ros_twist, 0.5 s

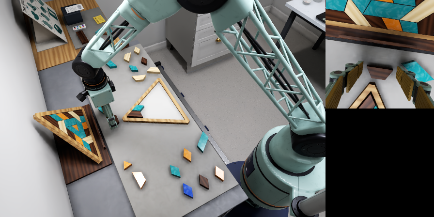R 824 63 64, 0 0 -100, 71 -71 0, 90. Base. Camera 402 526 926, 19 -55 -81, -95 -31 -1

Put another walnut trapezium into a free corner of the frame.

twist: {linear: {x: 0.001, y: 0.000, z: -0.036}, angular: {x: 0.00, y: 0.00, z: 0.00}}
gripper: {position: 0.090}
cmd_vel: {linear: {x: 0.000, y: 0.000}, angular: {z: 0.000}}
